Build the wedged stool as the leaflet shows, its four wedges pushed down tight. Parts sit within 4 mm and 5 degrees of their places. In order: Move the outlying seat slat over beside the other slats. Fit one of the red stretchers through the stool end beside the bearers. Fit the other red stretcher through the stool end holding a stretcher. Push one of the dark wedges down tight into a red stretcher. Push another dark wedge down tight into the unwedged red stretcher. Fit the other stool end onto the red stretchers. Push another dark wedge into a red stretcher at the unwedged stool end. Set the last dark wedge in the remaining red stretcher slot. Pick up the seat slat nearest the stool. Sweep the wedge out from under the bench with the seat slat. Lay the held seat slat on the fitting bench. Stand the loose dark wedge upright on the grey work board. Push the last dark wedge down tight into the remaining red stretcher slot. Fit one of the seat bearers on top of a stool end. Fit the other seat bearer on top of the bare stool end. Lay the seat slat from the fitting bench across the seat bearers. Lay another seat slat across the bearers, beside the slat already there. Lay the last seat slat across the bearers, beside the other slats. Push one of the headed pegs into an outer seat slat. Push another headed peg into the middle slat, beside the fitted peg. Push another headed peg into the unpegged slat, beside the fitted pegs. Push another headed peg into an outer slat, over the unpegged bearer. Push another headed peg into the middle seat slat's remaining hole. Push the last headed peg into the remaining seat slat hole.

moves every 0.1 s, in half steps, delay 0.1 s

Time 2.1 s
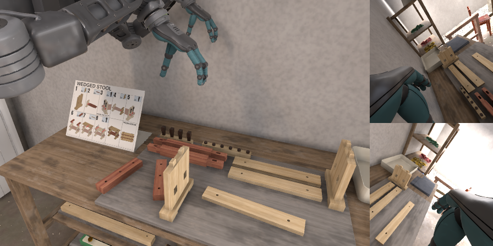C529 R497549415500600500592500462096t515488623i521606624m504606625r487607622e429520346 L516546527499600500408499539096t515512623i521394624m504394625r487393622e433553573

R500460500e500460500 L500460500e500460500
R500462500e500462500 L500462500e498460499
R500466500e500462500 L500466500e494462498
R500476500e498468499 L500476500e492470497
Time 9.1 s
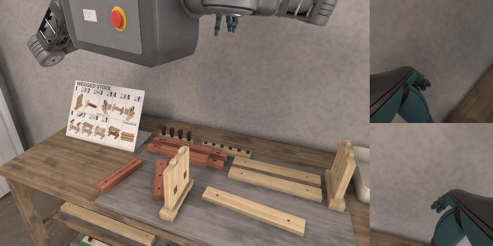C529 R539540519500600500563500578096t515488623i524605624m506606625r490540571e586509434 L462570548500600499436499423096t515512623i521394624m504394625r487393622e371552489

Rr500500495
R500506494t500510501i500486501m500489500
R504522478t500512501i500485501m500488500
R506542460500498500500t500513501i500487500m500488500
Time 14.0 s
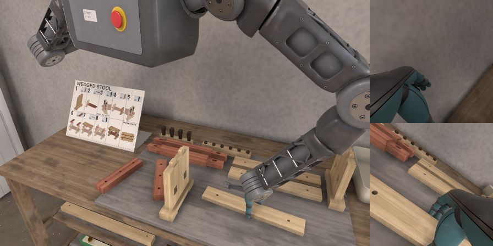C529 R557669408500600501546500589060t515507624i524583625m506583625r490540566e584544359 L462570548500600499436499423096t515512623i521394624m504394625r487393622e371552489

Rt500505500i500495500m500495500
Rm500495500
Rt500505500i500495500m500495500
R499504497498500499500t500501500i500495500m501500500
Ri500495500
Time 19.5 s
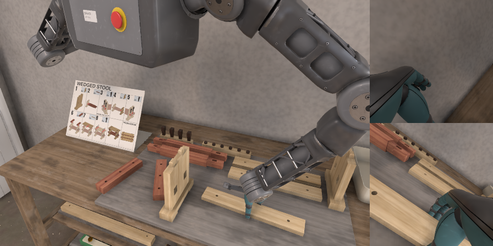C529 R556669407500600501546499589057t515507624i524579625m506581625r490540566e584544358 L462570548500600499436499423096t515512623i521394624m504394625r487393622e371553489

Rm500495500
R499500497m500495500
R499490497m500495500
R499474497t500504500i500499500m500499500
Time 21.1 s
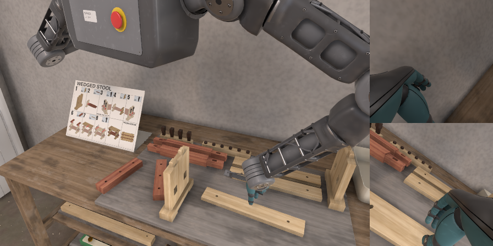C529 R556657407500600501546499589018t515529624i524563626m506562626r490540566e587535352 L462570548500600499436499423096t515512623i521394624m504394625r487393622e371553489

Rt500504500i500494500m500494500
Rt500505500i500494500m500494500
Rt500505500i500494500m500494500
Rt500505500i500494500m500494500
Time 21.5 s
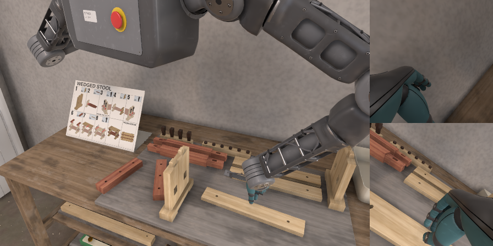C529 R556657407500600501546499589005t515535625i524555626m507555626r490540566e587535352 L462570548500600499436499423096t515512623i521394624m504394625r487393622e371553489

Rt500505500i500495500
R500496500t500493500i500509500m500511500
R499486497t500480500i500523500m500523500
R500480496498500499500t500469500i502535500m500535500
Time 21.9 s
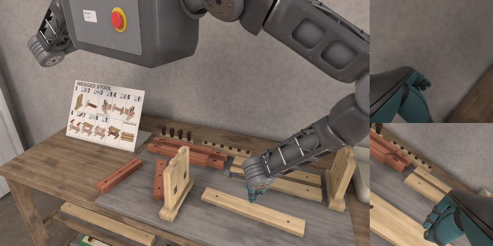C529 R556656407500600501546499589015t515531625i524561626m507562626r490540566e587534352 L462570548500600499436499423096t515512623i521394624m504394625r487393622e371553489

R500486496t500473500i499526500m500528500
R498494499i499516499
Rm500506499
hold
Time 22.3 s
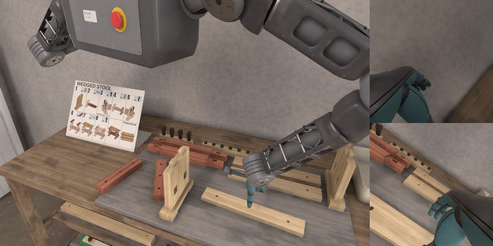C529 R556654406500600500546500589069t515505625i524588626m507589626r490540566e587533351 L462570548500600499436499423096t515512623i521394624m504394625r487393622e371553489

R501506498
R500524500
R499538502
R499542502502500501500
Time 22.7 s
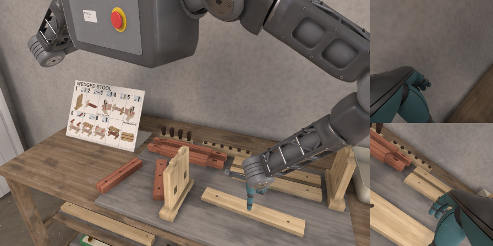C529 R556659406500600500546500589070t515504625i524589626m507590625r490540566e586536352 L462570548500600499436499423096t515512623i521394624m504394625r487393622e371553489

R500540500
R499536497
R500532500
R500528500
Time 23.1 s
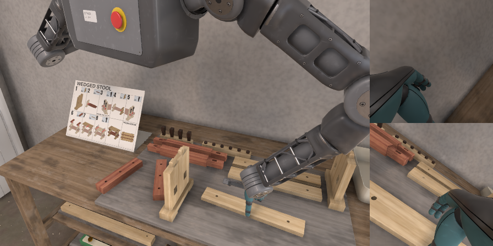C529 R556666406500600501546500589070t515504625i524589626m507590625r490540566e584542355 L462570548500600499436499423096t515512623i521394624m504394625r487393622e371553489

R500524500
R500514500
Re503502510
Rt500504500i500496500m500495501
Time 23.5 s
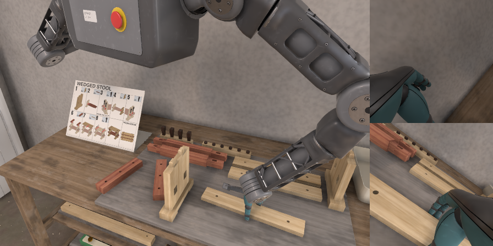C529 R556669406500600501546500589070t515504625i524589626m507590625r490540566e583544357 L462570548500600499436499423096t515512623i521394624m504394625r487393622e371553489

R500502500
R501504498i500496500m500495500
R499504497t500504500i500496500m500495500
Ri500496500m499495500
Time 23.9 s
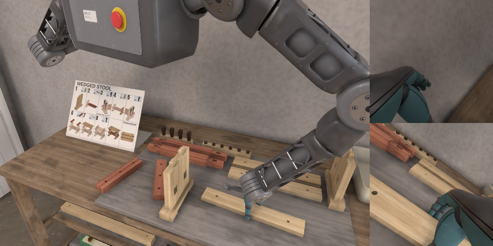C529 R556669407500600501546499589064t515506625i524584626m507586625r490540566e584544357 L462570548500600499436499423096t515512623i521394624m504394625r487393622e371553489

Rt500504500i500496500m500495500
Ri500495500
Rt500504500i500495500m500495500
Rt500504500i500495500m500495500
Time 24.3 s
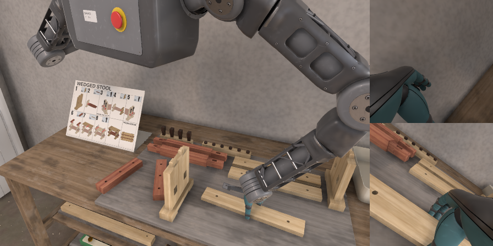C529 R556669407500600501546499589059t515507625i524581626m507582625r490540566e584544357 L462570548500600499436499423096t515512623i521394624m504394625r487393622e371553489

Rt500504500i500495500m500495500
Rt500505500i500495500m500495500
Rt499500500i500495500m500495500
Ri500494500m499500500
Rt500506500i500497499m500497499r500500499
Rt501515499i499495499m500495499r500500497
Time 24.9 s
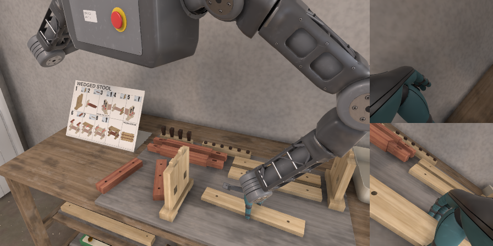C529 R556669407500600501546499589056t515507625i524578626m506578626r490540566e584544357 L462570548500600499436499423096t515512623i521394624m504394625r487393622e371553489

Rt501522498i499491498m500491498
Rr500500497
Rt501521498i499489499m499489498r500500497
Rr500500497
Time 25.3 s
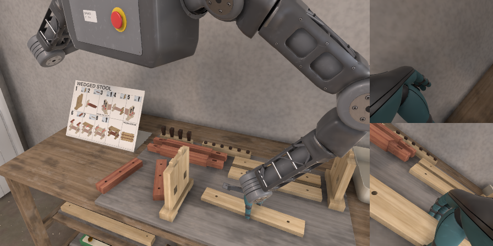C529 R556669406500600501546500589053t515509624i524578625m507578625r490540563e584544357 L462570548500600499436499423096t515512623i521394624m504394625r487393622e371553489

Rr500500497
hold
Rr500501497
hold
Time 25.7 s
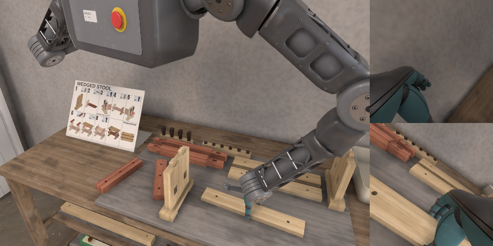C529 R556669407500600501546499589053t515509624i524577626m506577625r490540559e584544357 L462570548500600499436499423096t515512623i521394624m504394625r487393622e371553489

hold
Rr500501498
hold
R499500497
R499490497r499501499
R499474497
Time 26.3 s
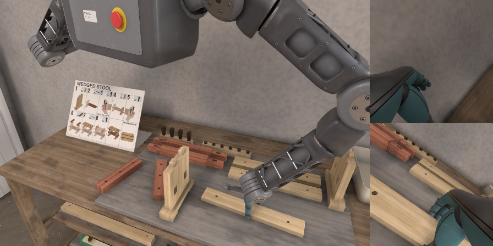C529 R556669406500600501546500589053t515509625i524577626m506577626r490542556e584543357 L461570548500600499436499423096t515512623i521394624m504394625r487393622e371553489

R502460501
R502452501
R500454500
R500462500
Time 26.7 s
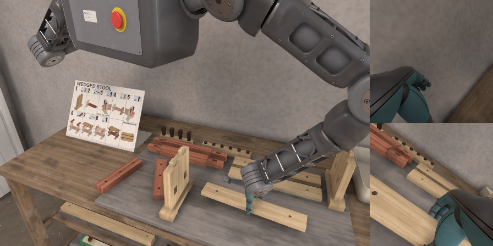C529 R556660406500600500546500589053t515509625i524577626m506577626r489543555e586537353 L462570548500600499436499423096t515512623i521394624m504394625r487393622e371553489

R501478503
R499492502
hold
hold
hold
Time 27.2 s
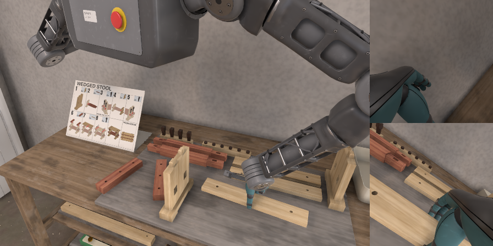C529 R556657406500600501546500589053t515509625i524577626m506577626r489543555e586535352 L462570548500600499436499423096t515512623i521394624m504394625r487393622e371553489

R511502521499498502500
R522504544499494502500
R536506571500492500500e513506535
R539508580498492499500e514508543
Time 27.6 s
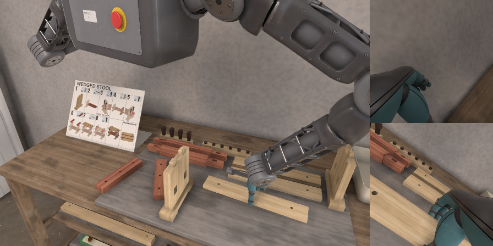C529 R560658414499600500543500590053t515509625i524577626m506577626r489543555e588536355 L462570548500600499436499423096t515512623i521394624m504394625r487393622e371553489

R536510577497492501500e512510543
R527514559497492501500e506512536
R517524534e500518528
R507528515e494522521
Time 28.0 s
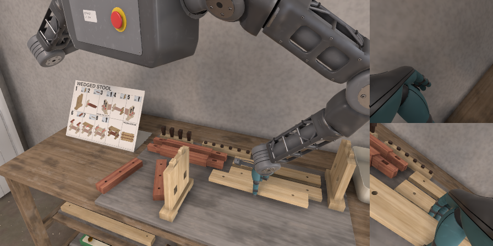C529 R566662427499600499538502592053t515509625i524577626m506577626r489543555e589539363 L462570548500600499436499423096t515512623i521394624m504394625r487393622e371553489

R501520503
hold
R502500501
hold
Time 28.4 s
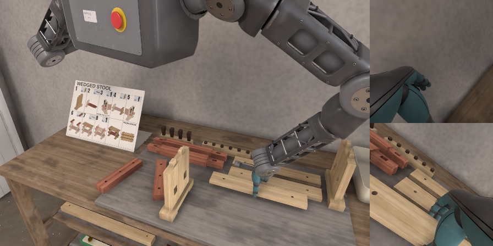C529 R566665427499600499538502592053t515509625i524577626m506577626r489543555e588541364 L462570548500600499436499423096t515512623i521394624m504394625r487393622e371553489

R500500500
R500506500503500499500
R499514502503502499500
R499516502
R500514500
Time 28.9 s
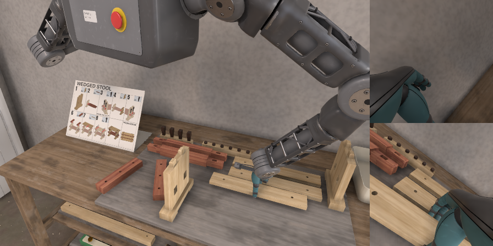C529 R566667428499600500539500592053t515509625i524577626m506577626r489543555e587543365 L461570548500600499436499423096t515512623i521394624m504394625r487393622e371553489

R501512498
R500512500
R500508500
hold
